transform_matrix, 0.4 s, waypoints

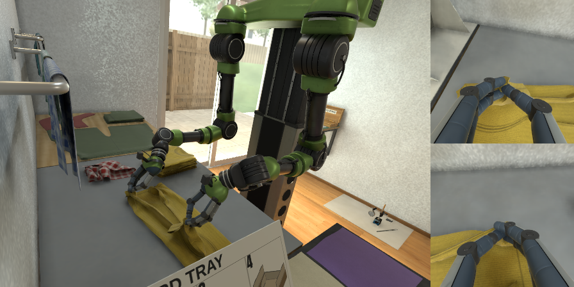R 525 -127 878, 72 7 -69, 10 -99 0, 0, tips 0 -2 144, 12 -5 144, -12 7 147. L 457 183 936, 72 7 -69, 10 -99 0, 0, tips 0 7 144, 12 -3 146, -12 -3 146. Base. Camera 752 614 1382, -59 -73 -36, -80 59 12
right matrix: 0.685 0.103 0.721 0.525 0.072 -0.995 0.073 -0.127 0.725 0.002 -0.689 0.878; gripper: 0.000; thumb: 0.000 -0.002 0.144; index: 0.012 -0.005 0.144; middle: -0.012 0.007 0.147
left matrix: 0.688 0.102 0.718 0.457 0.074 -0.995 0.071 0.183 0.722 0.005 -0.692 0.936; gripper: 0.000; thumb: 0.000 0.007 0.144; index: 0.012 -0.003 0.146; middle: -0.012 -0.003 0.146
base: 0.000 0.000 0.000

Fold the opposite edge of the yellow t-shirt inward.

right matrix: 0.792 0.101 0.603 0.556 0.082 -0.995 0.059 -0.124 0.605 0.003 -0.796 0.876; thumb: 0.000 0.026 0.124; index: 0.012 -0.025 0.131; middle: -0.012 -0.020 0.132
left matrix: 0.793 0.107 0.600 0.526 0.088 -0.994 0.060 0.191 0.603 0.005 -0.798 0.949; thumb: 0.000 -0.021 0.125; index: 0.012 0.021 0.132; middle: -0.012 0.019 0.133
